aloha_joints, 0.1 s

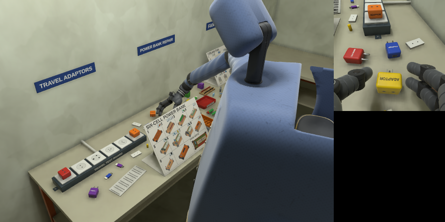R joints 63 74 -109 56 -12 61 137, 682 -803 70, 41 66 -63, 84 -54 -1, 61, tips 0 -42 177, 15 41 178, -15 41 179. Torso joints 921. Base. Camera -13 666 1134, 35 -77 -54, -91 -40 -1
[1.103, 1.291, -1.896, 0.970, -0.204, 1.061, 2.387, 0.40, 0.000, -0.042, 0.177, 0.015, 0.041, 0.178, -0.015, 0.041, 0.179, 0.921, 0.000, 0.000, 0.000]

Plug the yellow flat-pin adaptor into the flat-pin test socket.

[0.950, 1.265, -1.757, 0.893, -0.089, 1.154, 2.449, 0.40, 0.000, -0.042, 0.177, 0.015, 0.041, 0.179, -0.015, 0.041, 0.179, 0.921, 0.000, 0.000, -0.001]
